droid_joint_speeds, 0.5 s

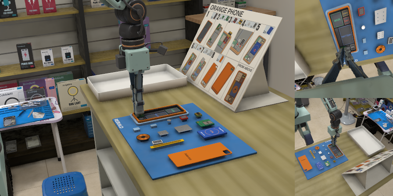R joints -35 32 -16 103 12 46 15, 482 188 40, 0 1 -100, -4 -100 -1, 3. Torso joints 333. Camera 150 -782 467, 33 87 -36, 93 -37 -7

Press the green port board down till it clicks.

[0.01, 0.02, 0.00, -0.03, 0.00, 0.01, -0.01, 1.00, 0.000]
